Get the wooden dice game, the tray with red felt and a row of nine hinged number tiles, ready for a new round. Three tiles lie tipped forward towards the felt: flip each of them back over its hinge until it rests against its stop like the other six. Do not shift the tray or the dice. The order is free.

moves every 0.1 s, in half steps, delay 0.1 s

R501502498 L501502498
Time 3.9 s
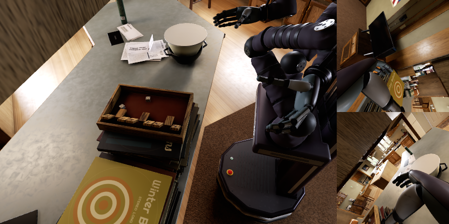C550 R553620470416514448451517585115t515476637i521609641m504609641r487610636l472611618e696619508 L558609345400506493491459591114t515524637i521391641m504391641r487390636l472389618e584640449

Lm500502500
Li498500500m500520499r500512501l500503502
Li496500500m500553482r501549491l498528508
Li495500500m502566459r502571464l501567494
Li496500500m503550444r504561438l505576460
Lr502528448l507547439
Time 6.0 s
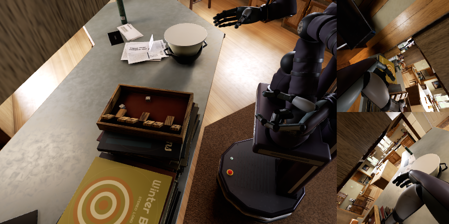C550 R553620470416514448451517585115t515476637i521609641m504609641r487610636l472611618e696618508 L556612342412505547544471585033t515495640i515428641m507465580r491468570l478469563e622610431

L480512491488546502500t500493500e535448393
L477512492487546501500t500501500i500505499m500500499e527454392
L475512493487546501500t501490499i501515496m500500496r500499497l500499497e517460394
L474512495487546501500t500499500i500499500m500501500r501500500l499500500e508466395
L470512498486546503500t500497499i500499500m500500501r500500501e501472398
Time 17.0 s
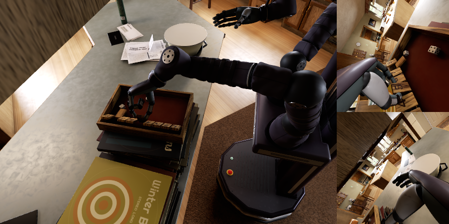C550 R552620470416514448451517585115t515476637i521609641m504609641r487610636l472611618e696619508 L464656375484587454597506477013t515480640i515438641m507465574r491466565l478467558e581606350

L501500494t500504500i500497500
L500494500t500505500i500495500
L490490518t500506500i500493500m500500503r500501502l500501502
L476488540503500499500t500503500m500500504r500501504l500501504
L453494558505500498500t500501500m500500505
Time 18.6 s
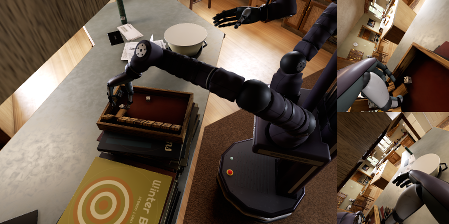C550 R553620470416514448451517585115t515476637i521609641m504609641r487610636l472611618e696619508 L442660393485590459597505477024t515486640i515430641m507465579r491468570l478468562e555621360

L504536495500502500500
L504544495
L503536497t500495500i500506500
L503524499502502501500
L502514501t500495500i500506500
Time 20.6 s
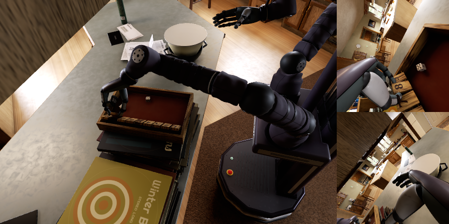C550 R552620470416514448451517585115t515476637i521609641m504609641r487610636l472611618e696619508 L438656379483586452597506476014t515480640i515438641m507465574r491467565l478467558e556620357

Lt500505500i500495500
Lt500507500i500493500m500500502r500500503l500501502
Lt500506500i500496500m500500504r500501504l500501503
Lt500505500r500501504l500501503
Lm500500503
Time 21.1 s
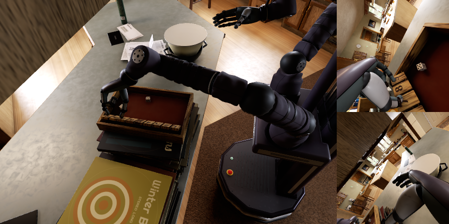C550 R552620470416514448451517585115t515476637i521609641m504609641r487610636l472611618e696619508 L438656379483586452597506476024t515487640i515431641m507465578r491468568l478468561e556620357

L507490499t499515499i500489500r500500501l500500501
L516472498503500499500t499517499i500487500r500500501l500500501e506494496
L534448497507500499500t500514499
L555426498510500498500t500501500i500496500
L575418498511500496500t500495501
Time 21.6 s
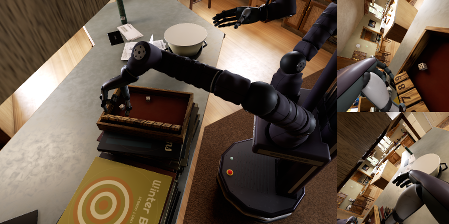C550 R552620470416514448451517585115t515476637i521609641m504609641r487610636l472611618e696619508 L441651379483587454597506476047t515504639i515418641m507465579r491468570l478468562e558619356

L592418498511500496500t500495501
L601426498511500496500
L608434497510500498500
L603448499510500498500
L588464499
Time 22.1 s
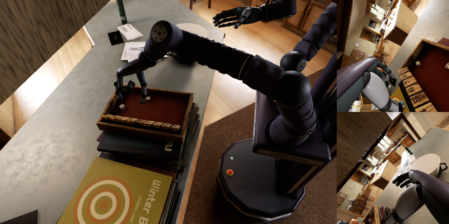C550 R552620470416514448451517585115t515476637i521609641m504609641r487610636l472611618e696619508 L461635379485591461597506476042t515499640i515418641m507465579r491468570l478468563e574608353

L563480501
L535492500
L513498499501500498500
hold
L501502498
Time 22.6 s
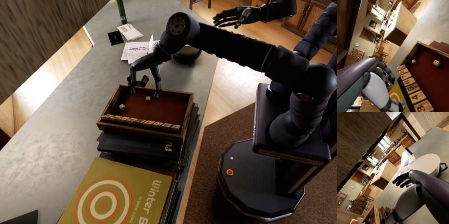C550 R553620470416514448451517585115t515476637i521609641m504609641r487610636l472611618e696619508 L471631379485592463597506476042t515499640i515418641m507465579r491468570l478468563e586602352

hold
hold
hold
hold
hold
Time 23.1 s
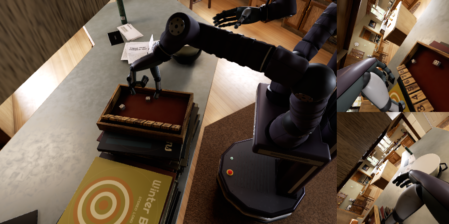C550 R553620470416514448451517585115t515476637i521609641m504609641r487610636l472611618e696618508 L471631379486592463597505476042t515499640i515418641m507465579r491468570l478468563e586602352

hold
hold
hold
hold
hold
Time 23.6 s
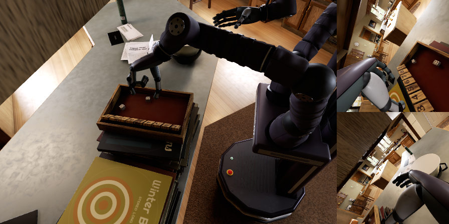C550 R553620470416514448451517585115t515476637i521609641m504609641r487610636l472611618e696618508 L471631379486592463597505476042t515499640i515418641m507465579r491468570l478468563e586602352

done
